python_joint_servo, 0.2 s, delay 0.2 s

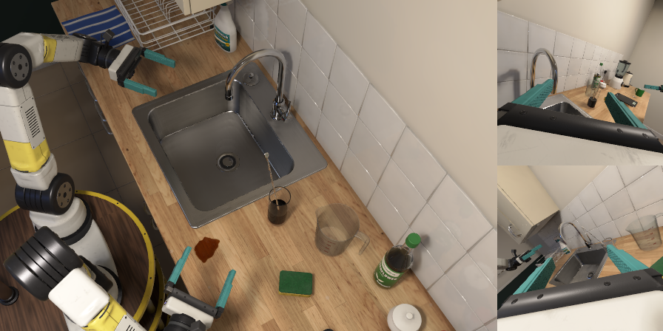R joints 66 -1 -3 135 68 96 57, 386 -290 1199, 73 68 -9, 60 -70 -37, 110. L joints 49 7 1 120 77 89 47, 509 277 1230, 65 -76 -8, -76 -65 1, 110. Camera 264 -692 2337, 25 45 -86, 88 -47 1
right.servo_j([1.149, -0.013, -0.046, 2.361, 1.181, 1.675, 1.002])
right.gripper.move(0.110)
left.servo_j([0.855, 0.128, 0.009, 2.092, 1.340, 1.550, 0.819])
left.gripper.move(0.110)

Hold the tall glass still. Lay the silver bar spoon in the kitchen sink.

right.servo_j([1.036, -0.024, 0.054, 2.379, 1.234, 1.365, 0.987])
left.servo_j([0.723, 0.153, 0.096, 2.132, 1.367, 1.390, 0.799])
left.gripper.move(0.076)
